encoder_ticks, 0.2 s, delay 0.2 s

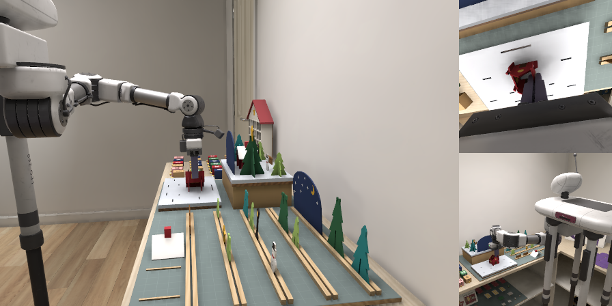R joints -93 101 96 118 82 79 -24, 595 242 86, 1 -1 -100, 0 -100 1, 2. Torso joints 641. Base. Camera 571 -772 334, 13 98 -17, 99 -14 -1
986,3202,3137,3395,2986,2948,1779,2,641,0,0,2048

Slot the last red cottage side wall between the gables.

988,3197,3146,3396,2994,2942,1776,0,641,0,0,2048
